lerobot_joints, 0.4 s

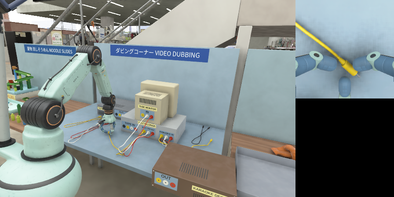R joints -7 43 105 -2 26 -50, 468 60 10, -1 0 -100, 53 85 0, 26, tips 0 -21 133, 18 11 133, -18 11 133. Torso joints 295. Base. Camera -439 -661 622, 86 41 -29, 44 -90 4
{"j1.pos": -6.9, "j2.pos": 42.9, "j3.pos": 104.9, "j4.pos": -1.6, "j5.pos": 26.0, "j6.pos": -49.8, "grip.pos": 18, "thumb_x.pos": 0.0, "thumb_y.pos": -20.6, "thumb_z.pos": 132.8, "index_x.pos": 17.6, "index_y.pos": 10.7, "index_z.pos": 132.8, "middle_x.pos": -18.4, "middle_y.pos": 10.6, "middle_z.pos": 132.8, "t1.pos": 294.7, "forward.pos": 0.0, "left.pos": 0.0, "turn_left.pos": 0.0}

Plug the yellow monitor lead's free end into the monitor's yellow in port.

{"j1.pos": -6.9, "j2.pos": 44.6, "j3.pos": 104.6, "j4.pos": -1.7, "j5.pos": 24.6, "j6.pos": -49.7, "grip.pos": 18, "thumb_x.pos": 0.0, "thumb_y.pos": -21.2, "thumb_z.pos": 132.9, "index_x.pos": 17.5, "index_y.pos": 10.7, "index_z.pos": 132.8, "middle_x.pos": -18.2, "middle_y.pos": 10.6, "middle_z.pos": 133.3, "t1.pos": 294.7, "forward.pos": 0.0, "left.pos": 0.0, "turn_left.pos": 0.0}
